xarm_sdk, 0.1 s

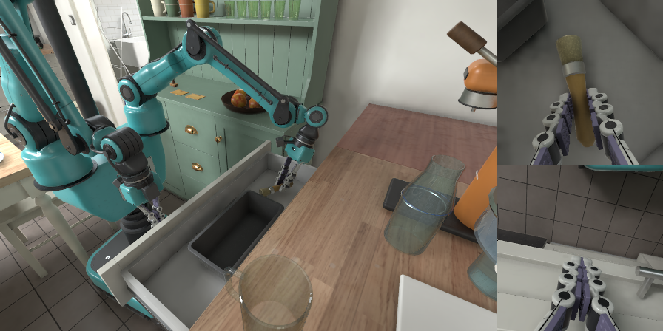R 398 -185 813, 17 -3 -99, 19 98 0, 0. L 648 136 805, -27 -32 -91, -76 66 0, 18. Camera 811 -479 1328, -35 74 -58, 91 42 -1
right.set_servo_cartesian([398.2, -185.4, 812.9, 180.0, 9.9, 169.1])
right.set_gripper_position(0)
left.set_servo_cartesian([648.5, 136.3, 805.5, -179.9, -24.7, -131.0])
left.set_gripper_position(135)

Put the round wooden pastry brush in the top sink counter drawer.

right.set_servo_cartesian([398.3, -185.3, 812.8, 179.9, 9.9, 169.1])
right.set_gripper_position(4)
left.set_servo_cartesian([648.5, 135.8, 787.2, -179.9, -24.7, -131.0])
left.set_gripper_position(3)
